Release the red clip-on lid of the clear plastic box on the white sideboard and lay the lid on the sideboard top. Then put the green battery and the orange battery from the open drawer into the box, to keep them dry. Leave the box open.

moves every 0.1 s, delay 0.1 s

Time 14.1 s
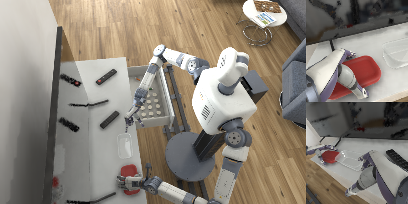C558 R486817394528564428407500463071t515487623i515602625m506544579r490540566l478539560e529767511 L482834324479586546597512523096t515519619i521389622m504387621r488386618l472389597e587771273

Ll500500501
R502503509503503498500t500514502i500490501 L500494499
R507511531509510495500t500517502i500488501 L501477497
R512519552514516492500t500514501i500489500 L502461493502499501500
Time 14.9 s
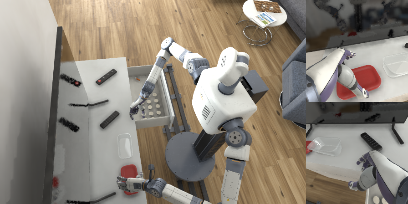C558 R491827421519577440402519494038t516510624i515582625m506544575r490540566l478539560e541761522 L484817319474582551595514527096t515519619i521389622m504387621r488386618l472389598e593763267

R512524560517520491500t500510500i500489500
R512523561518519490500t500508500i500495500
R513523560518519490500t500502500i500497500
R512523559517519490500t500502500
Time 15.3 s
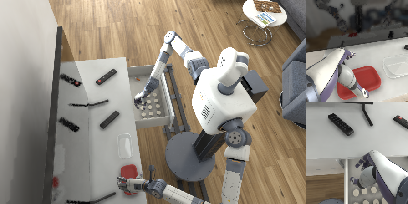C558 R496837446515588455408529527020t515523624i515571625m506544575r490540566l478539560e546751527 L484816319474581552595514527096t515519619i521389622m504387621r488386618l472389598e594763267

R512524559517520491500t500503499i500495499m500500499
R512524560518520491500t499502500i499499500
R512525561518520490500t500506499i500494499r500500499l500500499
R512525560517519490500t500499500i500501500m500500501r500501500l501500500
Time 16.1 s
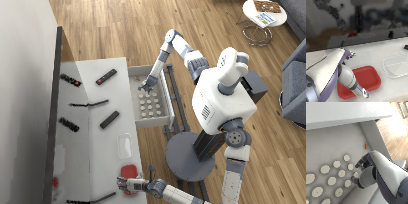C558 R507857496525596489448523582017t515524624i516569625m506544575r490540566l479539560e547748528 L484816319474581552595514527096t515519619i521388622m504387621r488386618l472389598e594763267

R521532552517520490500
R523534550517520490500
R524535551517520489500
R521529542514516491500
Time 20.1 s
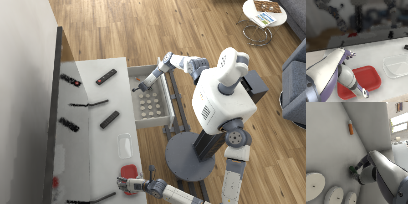C558 R514890526545589507488499599002t515535625i516559626m506544567r490541559l478540554e546782510 L484816319474581552595514527096t515519619i521388621m504387621r488386618l472389598e594763267

R500494500t501507498i501493498r500501499
R502488501t501505498i501495498
R508481501m500500501r500501501l500500501
R513475502m500500502
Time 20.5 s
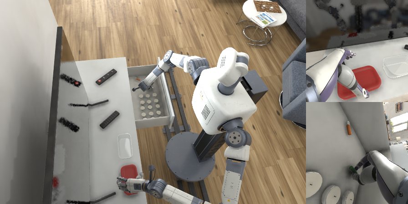C558 R516886526545589507488499599002t515534624i516559626m506544565r490542558l478541553e547778514 L484816319474581552595514527096t515519619i521388621m504387621r488386618l472389598e594763267

R516470501500501500500r500500502l501500502
R514462501500505500500
R508451499500512500500i501494499m500500501
R500444494499518501500t501507498i501493498
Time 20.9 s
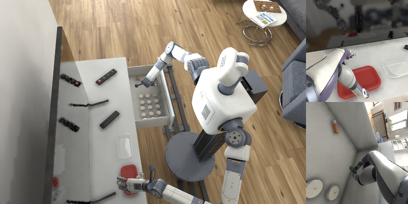C558 R521874527544590505492498600002t515535624i516559626m506544567r490542560l479541555e549768521 L484816319474581552595514527096t515519619i521388621m504387621r488386618l472389598e594763267

R492445481497523501500i501492498m500500499r499500499l500500499
R486454467493525502500t501508498i501492497r499500498
R481466455489525503500m500500498l500500498
R478474447487524504500r500501498
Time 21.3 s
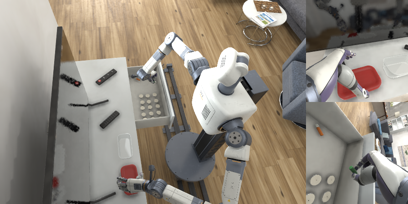C558 R517853517540591487523504597002t515534624i516559626m506544566r490542559l479541554e547753527 L484816319474581552595514527096t515519619i521387621m504387621r488386618l472389598e594763267

R477477444487524504500m500500498
R477478443487524504500
R477479443486524505500
R477479443486524505500
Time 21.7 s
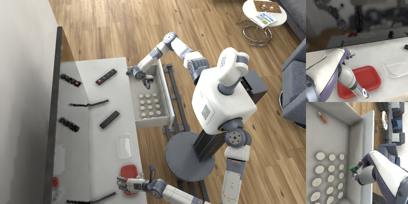C558 R507842490522587457555525579002t515535624i516559625m506544564r490543558l479541553e544754526 L484816319474581552595514527096t515519619i521387621m504387621r488386618l472389598e594763267

R477479443486524505500e499512495
R478479443487524505500e500514495
R479480442486525505500
R479479442487524504500
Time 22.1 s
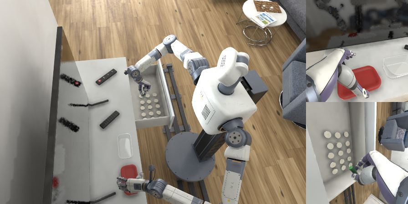C558 R497834466498579438575542551002t515535624i516559625m506544564r490543558l479541553e544759524 L484816319474581552595514527096t515519619i521387621m504387621r488386618l472389598e594763267

R479479442488524503500
R479480440490524502500 Li500497498
R480481439492524500500
R481482439495523497500
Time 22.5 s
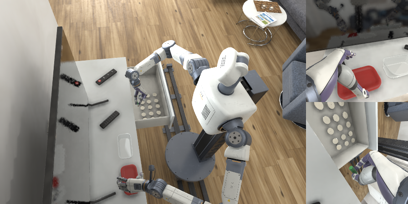C558 R489826445477570433585548521002t515535624i516559625m506544564r490543558l479541553e542765520 L484816319474581552595514527096t515519619i521387621m504387621r488386618l472389598e594763267

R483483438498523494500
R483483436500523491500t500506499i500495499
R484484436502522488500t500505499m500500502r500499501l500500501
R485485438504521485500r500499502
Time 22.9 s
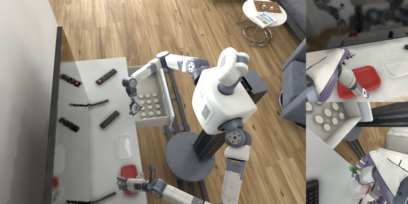C558 R481819420463572441591540492002t515535625i516559626m506544564r490542558l478541553e533777507 L484816319474581552595514527096t515519619i521388622m504387621r488386618l472389598e594763267

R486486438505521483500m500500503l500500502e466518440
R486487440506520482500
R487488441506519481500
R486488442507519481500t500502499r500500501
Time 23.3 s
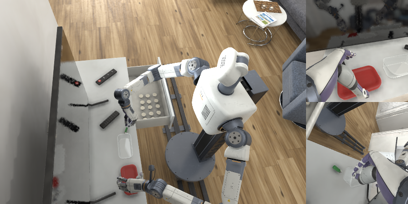C558 R475814395468585457593518467000t515539624i516554625m506544568r490542560l478541554e519784483 L484816319474581552595514527096t515519619i521388622m504387621r488386618l472389598e594763267

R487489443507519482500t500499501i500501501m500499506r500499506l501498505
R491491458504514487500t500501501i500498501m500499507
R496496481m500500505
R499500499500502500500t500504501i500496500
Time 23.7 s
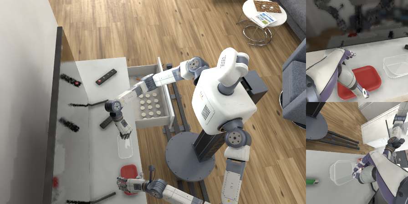C558 R471810376480593470586502448000t515539624i516554626m506543574r490541565l479539559e509782460 L484817318474581552595514527096t515519619i521388622m504387621r488386618l472389598e594763267

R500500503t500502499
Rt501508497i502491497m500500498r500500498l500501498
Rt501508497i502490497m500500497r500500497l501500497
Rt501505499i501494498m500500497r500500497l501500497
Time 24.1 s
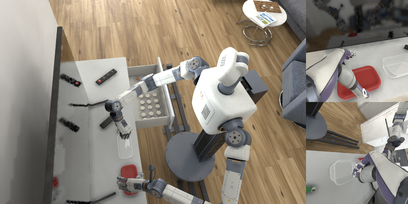C558 R471810376479593470585502448000t515541624i517551626m506544573r490541564l479539558e509782460 L484816319474581552595514527096t515519619i521388622m504387621r488386618l472389598e594763267

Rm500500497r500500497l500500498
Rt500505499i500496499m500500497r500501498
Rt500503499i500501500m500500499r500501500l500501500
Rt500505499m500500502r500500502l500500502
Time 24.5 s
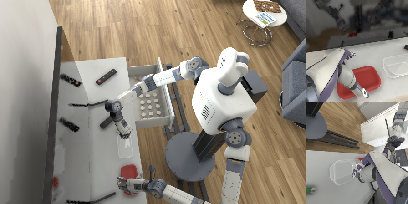C558 R471810376479593470585502448000t515540625i517551626m506544569r490541561l479539556e509782460 L484816319474581552595514527096t515519619i521388622m504387621r488386618l472389598e594763267

Rt501507498i501495499m500500502l500500501
R498501505500498500500t501506498i501495498m500500501
R490505520500492499500t500498499i500501500m500500501l501500500
R482509536499486499500t500488500i499511501m500500502r500500502l501500502
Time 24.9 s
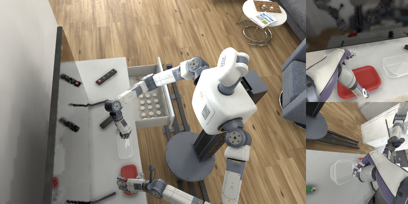C558 R470811379481593469587502452000t515541624i517553626m506544571r490541563l479539557e508781461 L484816319474581552595514527096t515519619i521388622m504387621r488386618l472389598e594763267

R478512543498483498500t500483500i498516500m500500503l500500502
R478514542499483498500r500500502l500500502
R481517537499484499500t500493500
R485523530499487499500
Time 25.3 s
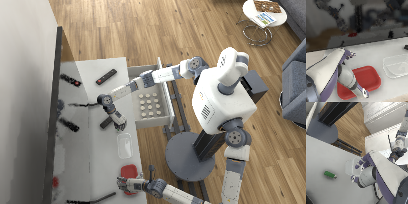C558 R461817396491593464596499473016t515525624i515568626m506544574r490541566l479539559e505776463 L484816319474581552595514527096t515519619i521388622m504387621r488386618l472389598e594763267

R491532516500492500500
R497537505
R500533499
R500525499
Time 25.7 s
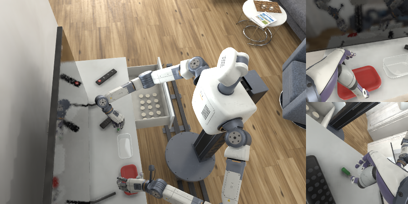C558 R459829400494593463598499481017t515524624i515569626m506544574r490541566l479539559e505776461 L484816319474581552595514527096t515519619i521388622m504387621r488386618l472389598e594763267

R500517500
R501512500t500501500
hold
hold
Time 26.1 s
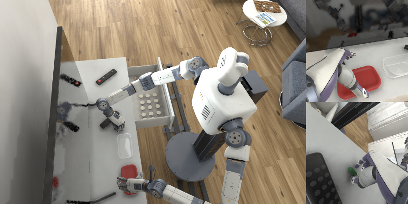C558 R459835400494593463598499480016t515525624i515569626m506544574r490541566l479539559e505777459 L484816319474581552595514527096t515519619i521388621m504387621r488386618l472389598e594763267

hold
Rt500505500i500495500
Ri500494500
Rt500505500i500493500
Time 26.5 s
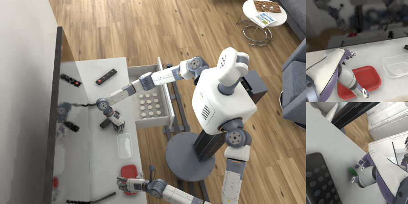C558 R459835400493593463598499480011t515528624i515565626m506544574r490541566l479539559e505778459 L484816319474581552595514527096t515519619i521388621m504387621r488386618l472389598e594763267

Rt501504500i501493500
Rt500504500i501493500
Rt500504500i501492499
Rt500504500i501492499
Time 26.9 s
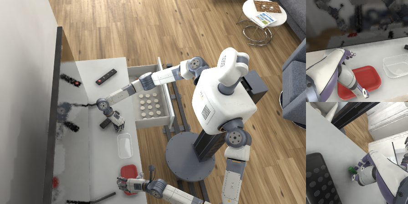C558 R459835400493593463598499480004t515533625i516559626m506544574r490541566l479539559e505778459 L484816319474581552595514527096t515519619i521388621m504387621r488386618l472389598e594763267

Rt500502499i500495498
Rt501506498i501492498m500500498r500500498l500500498
Rt501507498i501493498m500500497r500500497
Rt501508498m500500497r500500497l501500497
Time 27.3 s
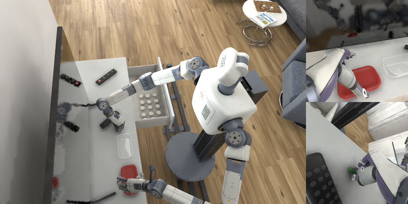C558 R459835400493593463598499480003t515532624i516557626m506544572r490541564l478539558e505777459 L484816319474581552595514527096t515519619i521388621m504387621r488386618l472389598e594763267

Rt501507498m500500497r500500497
Rm500500497r500500497l501501498
hold
Rm500500497r500501498l500501498
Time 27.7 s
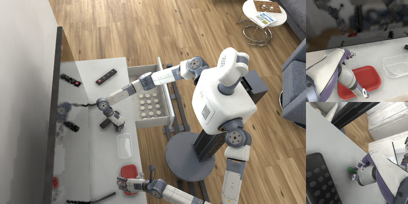C558 R459835400493593463598499480003t515533624i516557626m506544569r490541561l479540555e505777459 L484816319474581552595514527096t515519619i521388621m504387621r488386618l472389598e594763267

hold
hold
R499499500
R499496500
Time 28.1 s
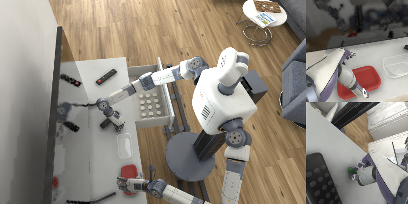C558 R459835400493593463598499480003t515533624i516557626m507544567r490542559l479540554e505777459 L484816319474581552595514527096t515519619i521388621m504387621r488386618l472389598e594763267

R500492500
R500483500
R500473500
R500465499e498496506
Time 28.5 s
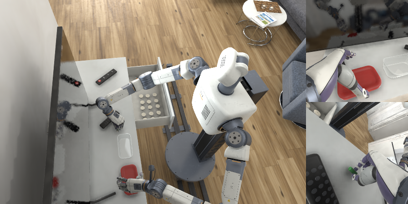C558 R459829400493593463598499480003t515533624i516557626m507544567r490542559l479540554e505776461 L484816319474581552595514527096t515519619i521387621m504387621r488386618l472389598e594763267

R502463497500501499500e497493507
R506467488502505499500e495491507
R510472477503509499500e496493503
R515481466505513498500
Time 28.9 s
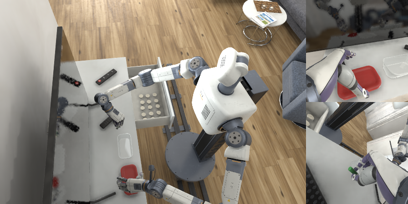C558 R461816397492593465597499476003t515533624i516557626m507544567r490542559l479540554e504774463 L484816319474581552595514527096t515519619i521387621m504387621r488386618l472389598e594763267

R519490458506515498500
R521500455506516498500
R520506457505516498500
R514516469504512499500
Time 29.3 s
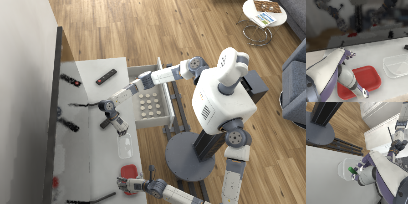C558 R469814379488596476589500454003t515533624i516557626m507544567r490542559l479540554e504776457 L484816319474581552595514527096t515519619i521387621m504387621r488386618l472389598e594763267

R508526481502508499500
R503534492
R501536498
R500531500
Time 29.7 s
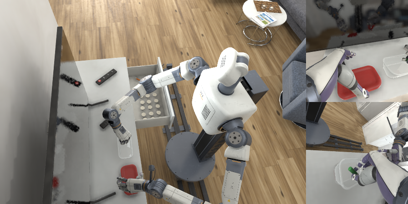C558 R471824374488597479585500447003t515533624i516557626m507544567r490542559l479540554e506779454 L484816319474581552595514527096t515519619i521387621m504387621r488386618l472389598e594763267

R500524500t501506499i501494498
R500514500t500503499i500497499
Rt500499500i500501500
Rt500498500i500503500
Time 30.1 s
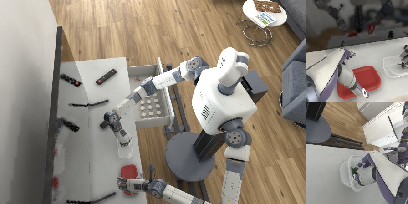C558 R471833374487597479585500447004t515532624i516557626m507544567r490542559l479540554e508782453 L484816319474581552595514527096t515519619i521387621m504387621r488386618l472389598e594763267

Rt500496500i499504500
Rt500497500i499507500m500500501r500500501l500500501
Rt500501500i499505500m500499503r500499503l500499502
Ri500502500m500500505r500498503l500498503
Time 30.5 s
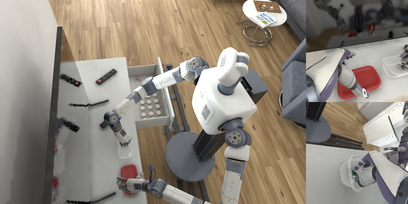C558 R471833374487597479585500447010t515528624i515562626m507544567r490541560l479540554e508782453 L484816319474581552595514527096t515519619i521387621m504387621r488386618l472389598e594763267

Rm500500505r500498503l501498503
Ri500499499m500500502r500500502
Rm500500502r500501503l500500502
Rm500500502r500500502
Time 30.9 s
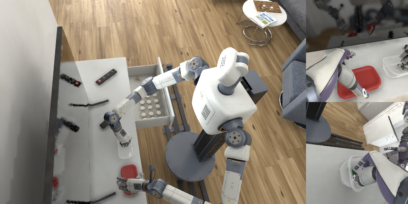C558 R471833374487597479585500447007t515531625i515563625m507543572r491540564l479538558e508782453 L484816319474581552595514527096t515519619i521387621m504387621r488386618l472389598e594763267

Rr500500502
Rl500501501
R500495500
R500480500
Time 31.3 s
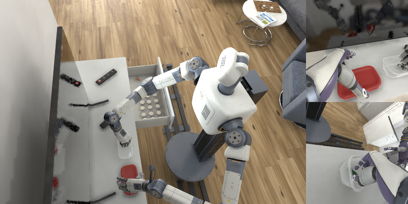C558 R471833374487597479585500447007t515531625i515563625m507543574r491540566l479539559e508782453 L484816319474581552595514527096t515519619i521387621m504387621r488386618l472389598e594763267

R500464500500500501500t500493500i500507500e495493505
R500455503501500502500e493491507
R502458510502499505500t500495500
R504471527504496512500
